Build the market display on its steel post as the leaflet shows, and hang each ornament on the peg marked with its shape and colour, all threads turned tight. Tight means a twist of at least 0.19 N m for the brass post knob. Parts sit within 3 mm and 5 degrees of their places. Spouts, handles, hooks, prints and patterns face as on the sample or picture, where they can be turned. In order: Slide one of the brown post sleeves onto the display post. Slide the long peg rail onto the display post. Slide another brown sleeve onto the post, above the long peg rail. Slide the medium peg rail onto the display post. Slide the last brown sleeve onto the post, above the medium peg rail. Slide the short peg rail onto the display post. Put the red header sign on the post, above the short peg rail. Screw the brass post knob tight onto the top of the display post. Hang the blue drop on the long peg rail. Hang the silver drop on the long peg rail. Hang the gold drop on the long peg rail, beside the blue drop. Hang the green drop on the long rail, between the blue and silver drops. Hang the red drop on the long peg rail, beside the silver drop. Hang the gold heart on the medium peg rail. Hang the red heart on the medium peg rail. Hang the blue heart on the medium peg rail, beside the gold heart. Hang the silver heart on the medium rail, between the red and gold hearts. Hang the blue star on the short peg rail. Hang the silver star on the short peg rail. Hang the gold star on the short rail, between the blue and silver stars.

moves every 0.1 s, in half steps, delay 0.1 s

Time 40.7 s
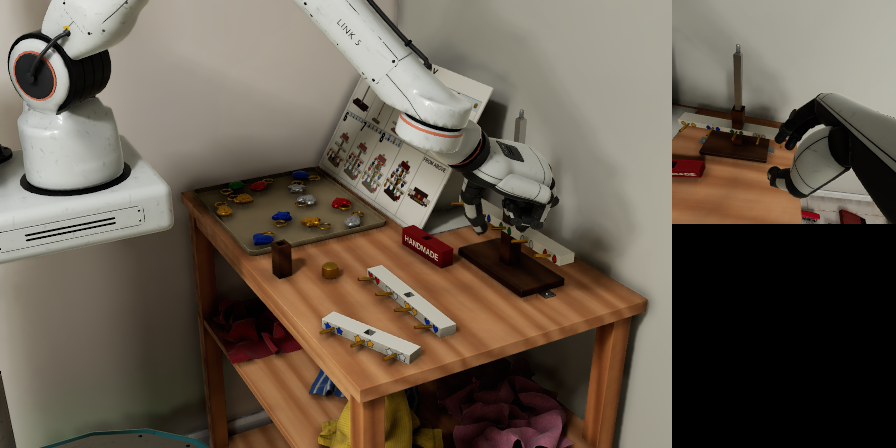C525 R554647555501594535597490524042t521535676i534598678m509598678r486557594l470555585e452522549

R403562490472482500500
R410566496472478502500
R428568502476476502500
R449562506480480502500
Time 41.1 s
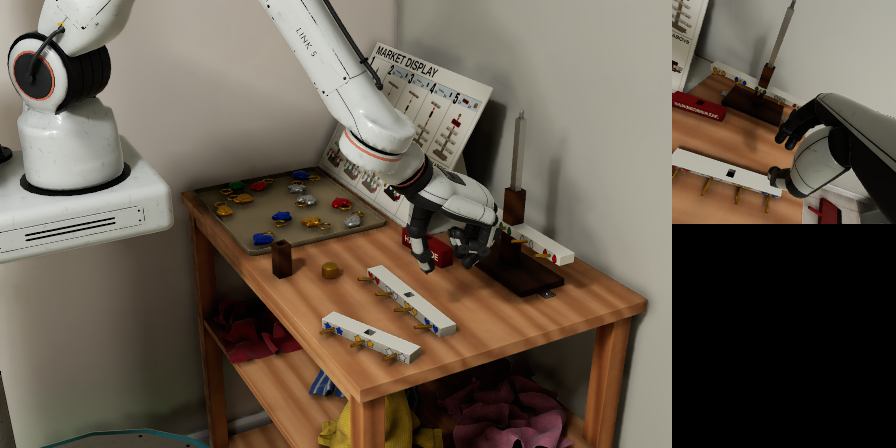C525 R535661552499599516592495539042t521535676i534598678m509598678r486557594l470555585e449519549

R471550506486486503500
R488536505492490503500
R496518502
R498504502
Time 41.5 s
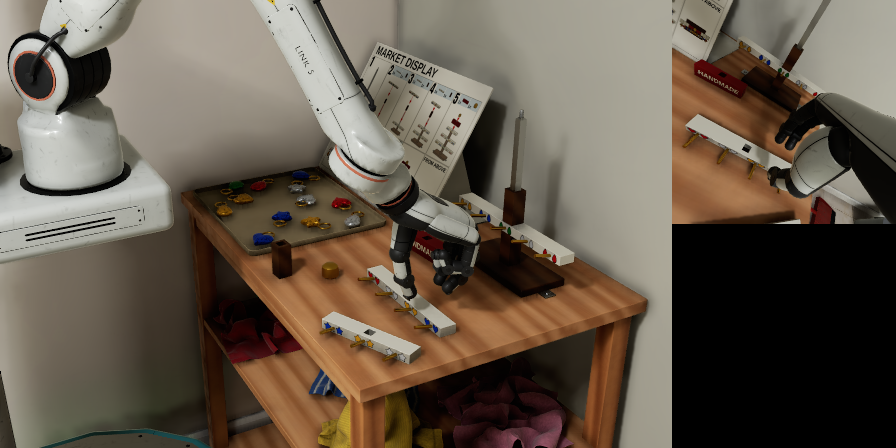C525 R532670553496600508589500546042t521535676i534598678m509598678r486557594l470555585e451522549

hold
hold
R498512502
R498524504
R498530504
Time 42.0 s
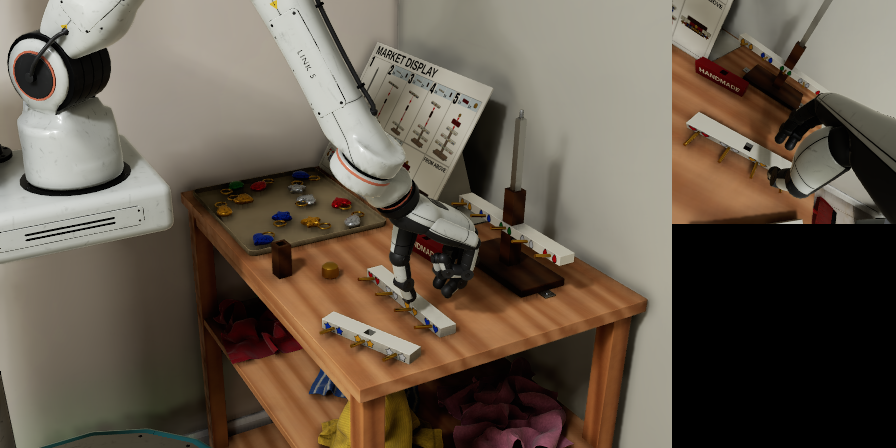C525 R531673553495600508589500546042t521535676i534598678m509598678r486557594l470555585e453524549

R500528502
R498528500
R498524500
R498512500
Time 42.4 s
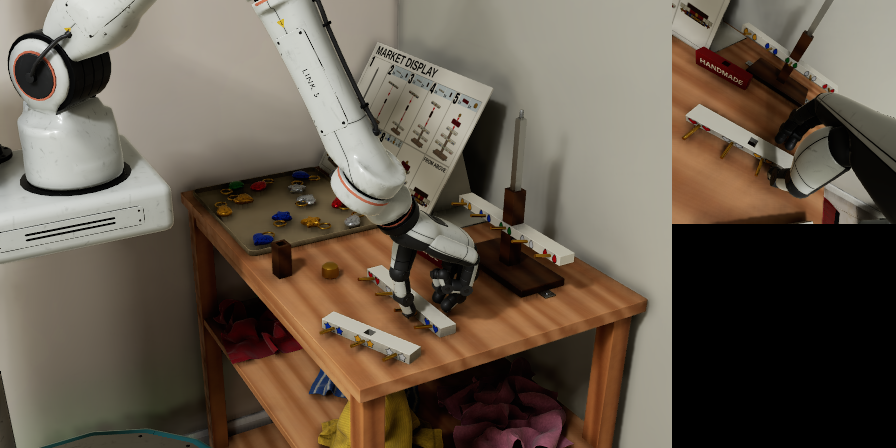C525 R532679553495600508589500546042t521535676i534598678m509598678r486557594l470555585e456527548

R498502500
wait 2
Rt500502500i500498500m500498500
Rt500504500i500495500m500496500
Rm500496500
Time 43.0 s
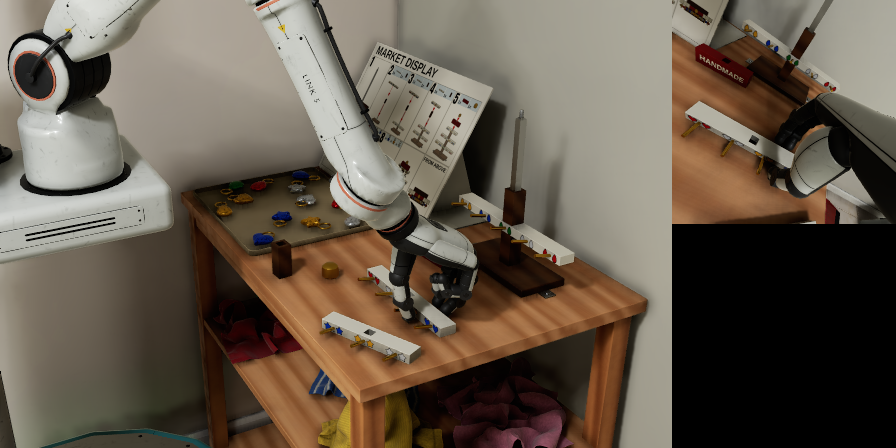C525 R532680553496600508589500546040t521536676i534597678m509597678r486557594l470555585e457528548

Rt500503500i500495500m500496500
Rt500503500i500495500m500496500
Ri500495500m500496500
Rt500503500i500495500m500496500
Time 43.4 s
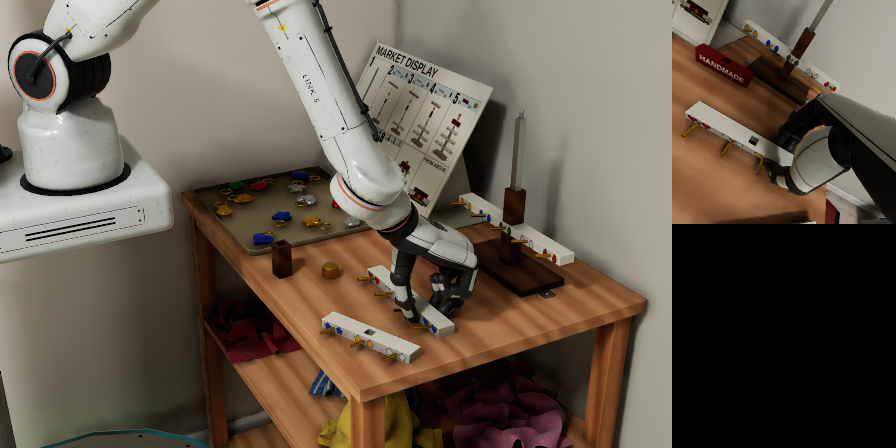C525 R532680553496600508589500546030t521540676i534591678m509592678r486557594l470555585e457528548

Rt500503500i499500500m500496500
Rt500499500m500496500
Rt500503499i499497499m500499499
Rt501513497i499492498m500495498r500501497l500501497
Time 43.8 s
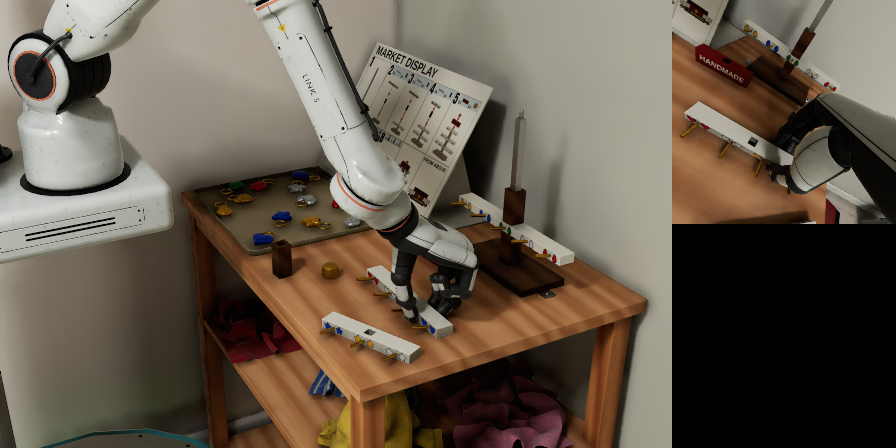C525 R531680553496600508589500546028t521539677i533590678m509588678r486557594l470555585e457528548

Rt502523494i499488497m500492496r500500496l501500496
Rt502525493i499487497m500490496r500500496l501501496
Ri498487496m499489496r500500496l501501496
Rt502524493i498487496r500500496l501501496
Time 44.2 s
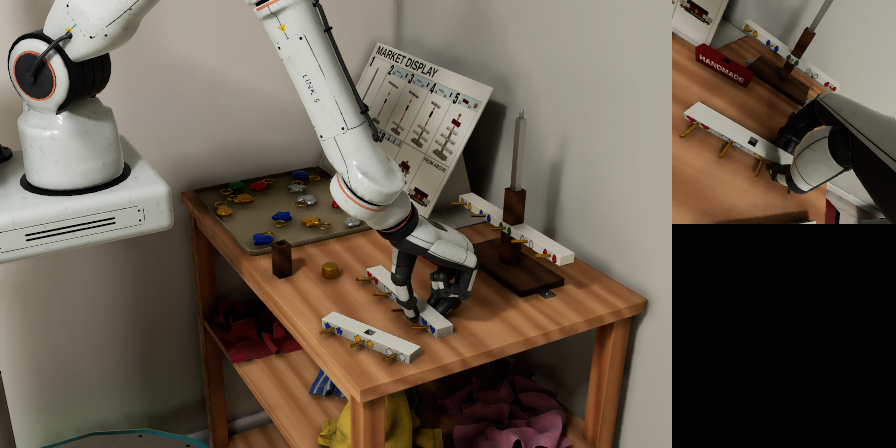C525 R531680553496600508589500546025t521542676i534588678m509588677r486557590l470556581e457528548

R498498502498498500500r500501496
Rr500501496l500501497
Rr500501496l500501497
R498496500
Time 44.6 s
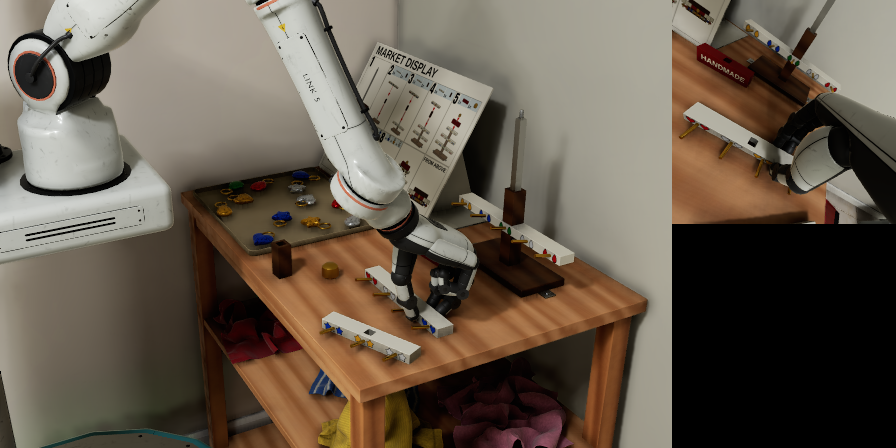C525 R531680553496600508589500546024t521542676i533587678m508588678r486558585l470557576e457528548

R500484500r499501496l500501497
R504466502
R513442509
R523426516502502500500t503524493r500502499l500501499
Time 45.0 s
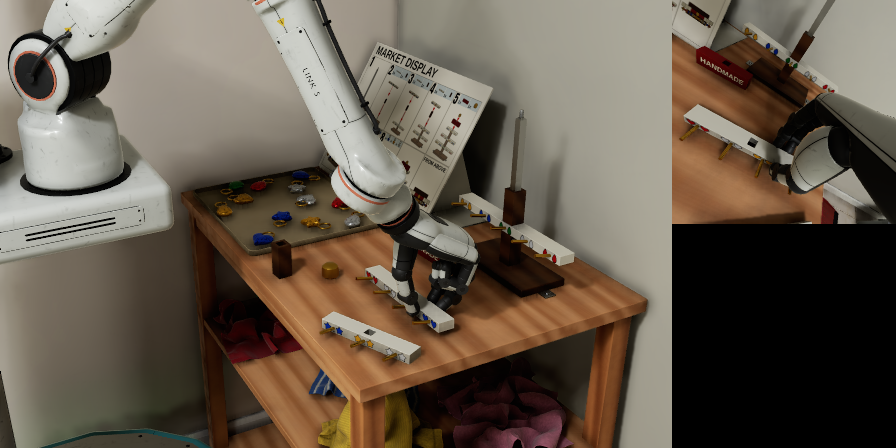C525 R532675553496600507589500546024t521542676i533587678m508588677r486558581l469559573e454524550

R534410523
R544402528502500500500
R550398530r499502499
R553398535
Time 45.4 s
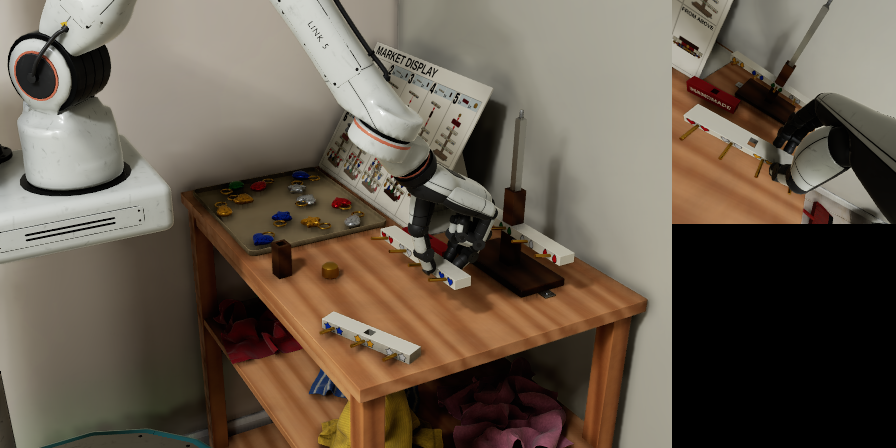C525 R541656559496600509589500546024t521542676i533587678m508588677r486560580l469560572e448517556

R555398535502500500500
R553402535
R555404535
R557402537
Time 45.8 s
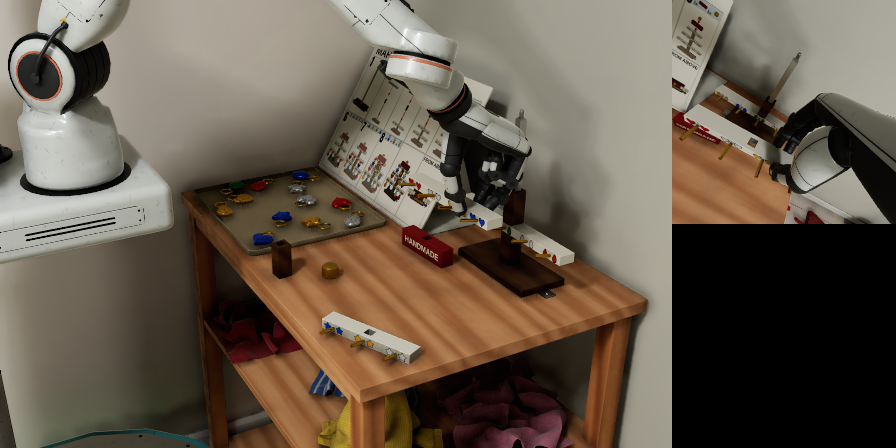C525 R553634566496600509589500546024t521542676i533587678m508588677r485561579l469560572e445514561

R557402539
R555406537
R557408537
R559412539500502498500
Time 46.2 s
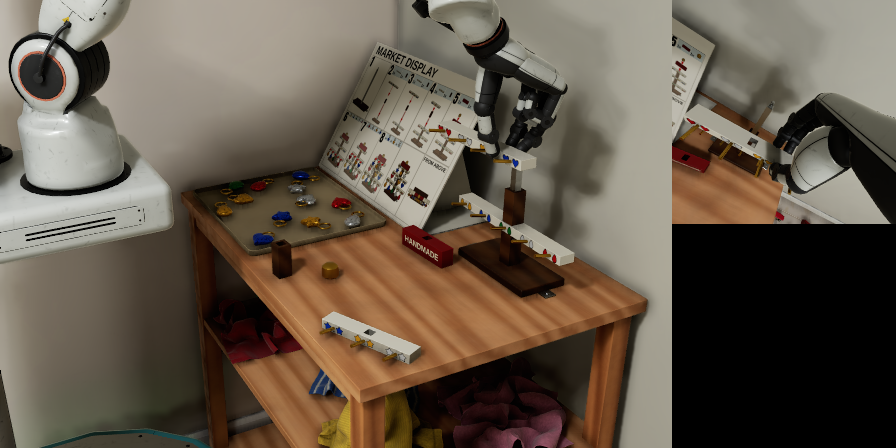C525 R565616573495600509589500546024t521542676i533587678m508588677r485561579l469560572e446514563

R553428537
R545452532
R528488521500502498500
R511514511
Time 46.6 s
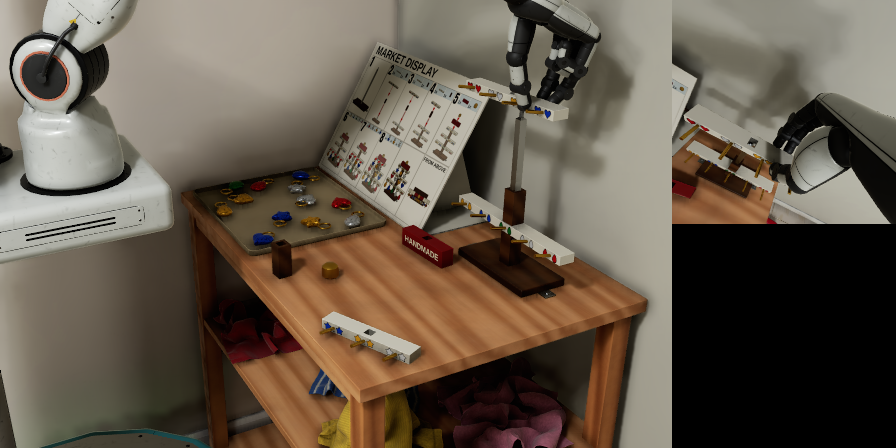C525 R578600581496600508589500545024t521542676i533587678m508588677r485561579l469560572e452519567

R502514504500500498500
R498502500
hold
hold
